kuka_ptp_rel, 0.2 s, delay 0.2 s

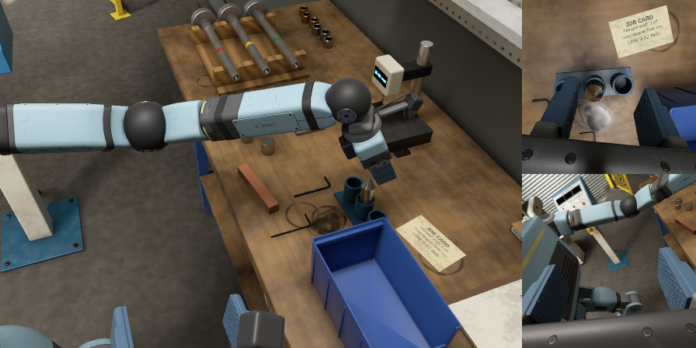R joints 39 40 1 126 -57 76 -3, 418 -251 415, -2 99 -13, 95 -2 -31, 94. L joints 71 5 -46 54 -141 83 19, 854 84 174, 45 -11 -89, -24 -97 0, 60. Torso joints 314. Camera 418 -479 816, 23 67 -70, 94 -34 -1

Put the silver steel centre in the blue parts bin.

R: PTP_REL {A1 -0.05, A2 0.02, A3 0.06, A4 0.04, A5 0.03, A6 0.00, A7 -0.01}
L: PTP_REL {A1 -2.41, A2 0.98, A3 -0.77, A4 0.39, A5 -0.28, A6 -2.45, A7 -0.09}
